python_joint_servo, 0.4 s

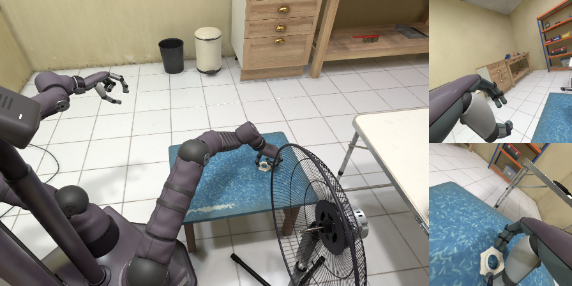R joints -26 58 -27 76 -46 41 93, 773 -194 417, 1 0 -100, 66 -75 0, 51, tips 15 2 139, 23 68 140, 6 66 141, -9 32 70, -22 32 63. L joints -25 -44 -11 133 -42 29 39, 428 301 794, 50 -30 -81, -87 -18 -47, 34, tips 15 -17 139, 24 -66 140, 6 -66 141, -9 -32 70, -22 -32 62. Torso joints 26. Camera -80 -558 1406, 57 45 -69, 61 -79 -2
right.servo_j([-0.453, 1.021, -0.463, 1.330, -0.812, 0.722, 1.623])
right.gripper.move(0.051)
right.move_thumb(0.015, 0.002, 0.139)
right.move_index(0.023, 0.068, 0.140)
right.move_middle(0.006, 0.066, 0.141)
right.move_ring(-0.009, 0.032, 0.070)
right.move_little(-0.022, 0.032, 0.063)
left.servo_j([-0.445, -0.760, -0.188, 2.315, -0.736, 0.504, 0.675])
left.gripper.move(0.034)
left.move_thumb(0.015, -0.017, 0.139)
left.move_index(0.024, -0.066, 0.140)
left.move_middle(0.006, -0.066, 0.141)
left.move_ring(-0.009, -0.032, 0.070)
left.move_little(-0.022, -0.032, 0.062)
torso.move(0.026)

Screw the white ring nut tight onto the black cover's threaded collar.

right.servo_j([-0.460, 1.030, -0.477, 1.341, -0.820, 0.709, 1.641])
right.gripper.move(0.047)
right.move_thumb(0.015, 0.000, 0.139)
right.move_index(0.023, 0.062, 0.140)
right.move_middle(0.007, 0.064, 0.140)
right.move_ring(-0.009, 0.032, 0.069)
left.servo_j([-0.445, -0.760, -0.188, 2.314, -0.735, 0.505, 0.675])
left.move_middle(0.006, -0.067, 0.141)
left.move_little(-0.022, -0.032, 0.063)
